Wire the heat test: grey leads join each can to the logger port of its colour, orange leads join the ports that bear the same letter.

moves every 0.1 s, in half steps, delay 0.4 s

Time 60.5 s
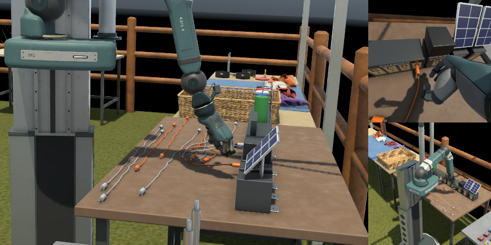C512 R534604642503588548567534433011t517528606i517566608m507543574e482466635

R484498535475454485500
R486498530478462488500
R488500524486472492500
R495500514493486496500
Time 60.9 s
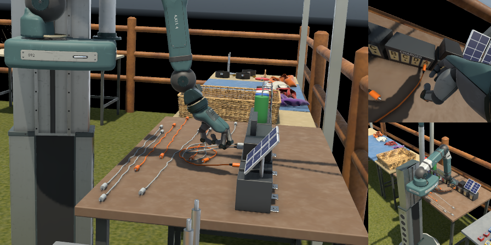C512 R530602646499595530590514459011t517528606i517566608m507543574e481464639

R497500506
hold
hold
hold
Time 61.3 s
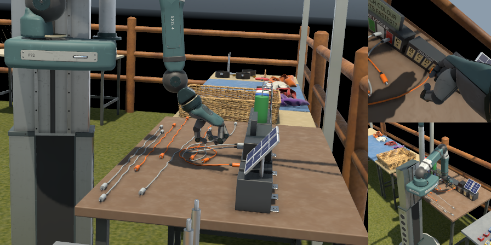C512 R527602651502599515599500486011t517528606i517566608m507543574e481464643

B497500500
B492500500
B486500500
B480500500
B474500500
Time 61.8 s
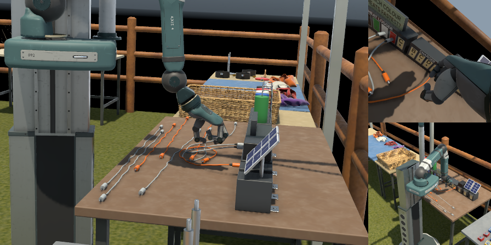C512 R527602652502599514599500487011t517528606i517566608m507543574e481464644

B468500500
B463500500
B459500500
B454500500
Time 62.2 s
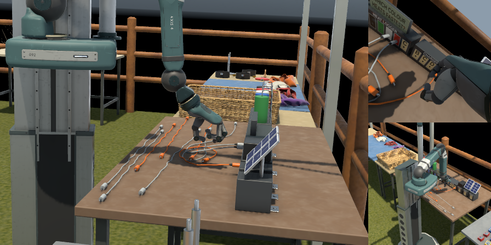C512 R526602657502599514599500487011t517528606i517566608m507543574e480464649

B449500500
B445500500
B441500500
B438500500
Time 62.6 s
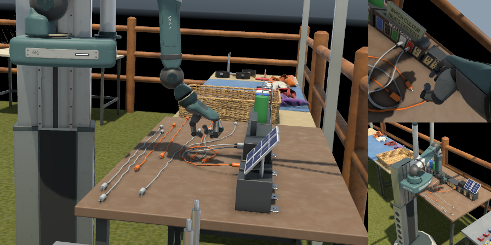C512 R524602673502599514599500487011t517528606i517566608m507543574e478464665

B435500500
B433500500
B430500500
B428500500
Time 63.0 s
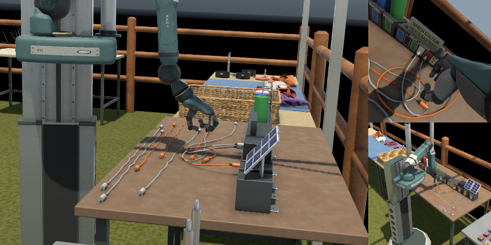C512 R522602697502599514599500487011t517528606i517566608m507543574e475464688

B427500500
B427500501
B427500501
B427500500
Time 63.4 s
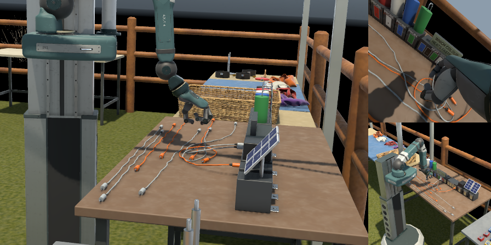C512 R518602726502599514599500487011t517528606i517566608m507543574e472464718

B428500500
B429500500
B430500500
B433500500
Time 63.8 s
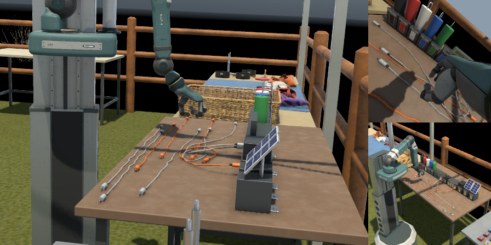C512 R514602758502599514599500487011t517528606i517566608m507543574e468464750

B436500500
B438500500
B442500500
B445500500
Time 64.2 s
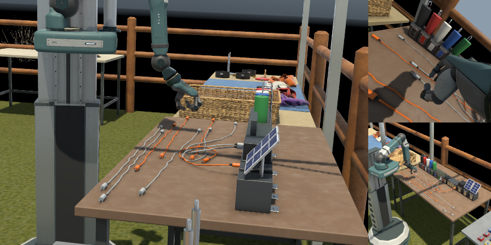C512 R510602789502599514599500487011t517528606i517566608m507543574e464464781

B450500500
B455500500
B459500500
B464500500
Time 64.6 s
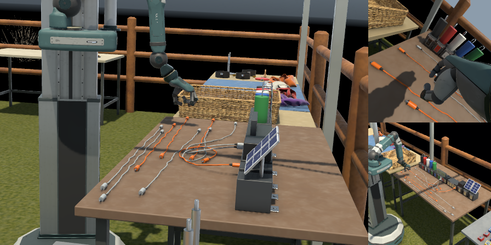C512 R506602816502599514599500487011t517528606i517566608m507543574e460464808

B470500500
B475500500
B480500500
B486500500
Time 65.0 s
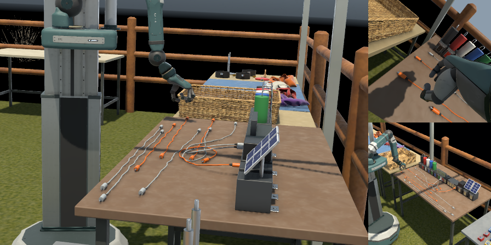C512 R504602836502599514599500487011t517528606i517566608m507543574e458464828

B493500500
hold
hold
hold
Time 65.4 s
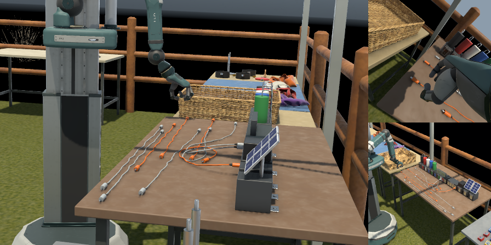C512 R502602848502599514599500487011t517528606i517566608m507543574e456464839

hold
R506514497
R512530492
R519546488499500501500
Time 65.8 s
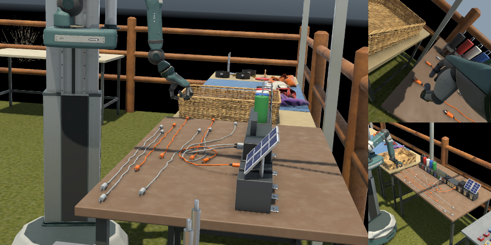C512 R502602849502599514599500487011t517528606i517566608m507543574e456464841

R524556486
R521556487499502499500
R518546487
R514532491499500499500
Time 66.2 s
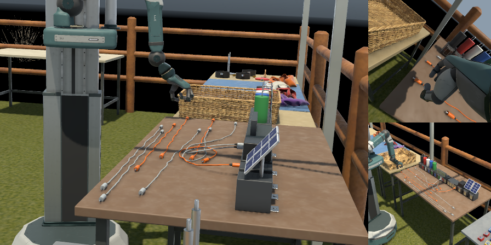C512 R503605849502599514599500487011t517528606i517566608m507543574e457467841

R507520496
R503510497
R503506497
hold
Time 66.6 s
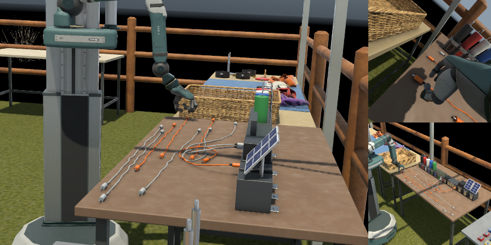C512 R508617846502599513599500486011t517528606i517566608m507543574e461478839

hold
hold
R500506506503502500500
R500512511504502501500
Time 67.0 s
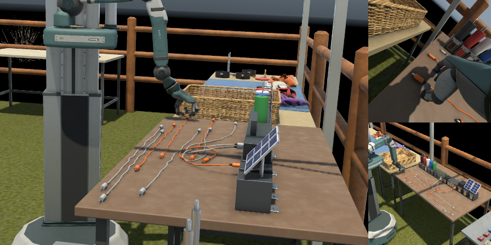C512 R509620845502599512599500487011t517528606i517566608m507543574e462482839

R501516514
R502518513
R502516510
R500514506
R499510501
